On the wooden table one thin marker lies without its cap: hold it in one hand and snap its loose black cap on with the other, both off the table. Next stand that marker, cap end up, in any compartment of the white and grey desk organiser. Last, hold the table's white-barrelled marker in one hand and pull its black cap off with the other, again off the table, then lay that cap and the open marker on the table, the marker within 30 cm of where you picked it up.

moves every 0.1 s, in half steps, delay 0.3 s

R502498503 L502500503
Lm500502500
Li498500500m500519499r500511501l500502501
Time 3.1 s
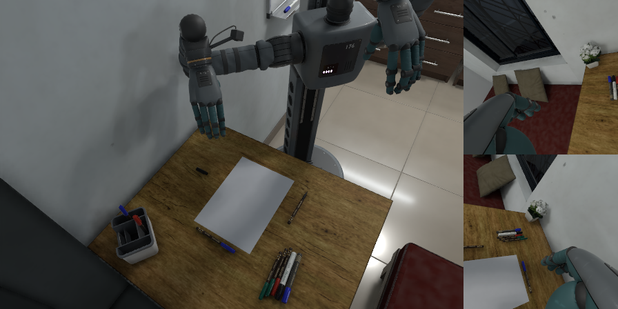C552 R473642395500600500521500402096t515488623i521606624m504606625r487607622l472604602e453646456 L565607389500600500479500598096t515512623i521394624m504394625r487393622l472396602e608589451

Li496500500m500544485r500542494l502524507
Li495500500m502556462r502564467l506554496
Lm502543456r503552448l507562468
Li498500500m502519468r502525453l504539454
Lr501504475l502513462
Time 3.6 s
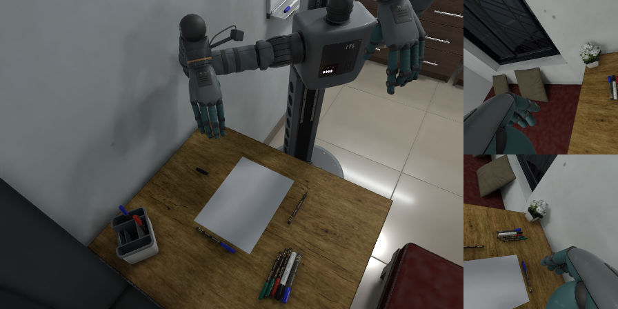C552 R473642395500600500521500402096t515488623i521606624m504606625r487607622l472604602e454646456 L565607389500600500479500598076t515512623i517395624m505447601r488448604l476435606e608589451

Lm500501494l500499483
Lm500500495r500500498
Rm500498500 Lr500500498l501500498
Ri498500500m500481499r500489501l500498501
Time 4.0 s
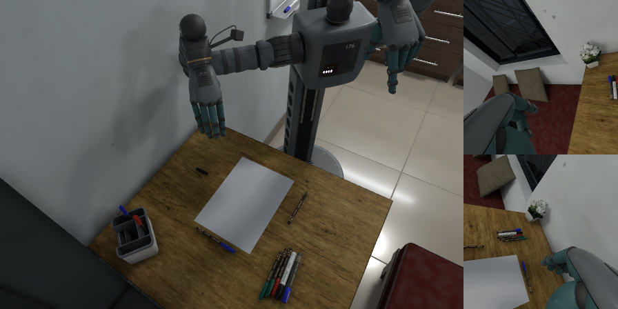C552 R473642395500600500521500402096t515488623i521606624m504606625r487607622l472604602e453646456 L565607389500600500479500598071t515512623i516395624m506457577r490460568l478461561e608589451

Ri496500500m500456485r500458494l502476507
Ri495500500m502444462r502436467l506446496
Rm502457456r503448447l507438468
Ri498500500m502481468r502476454l504461454
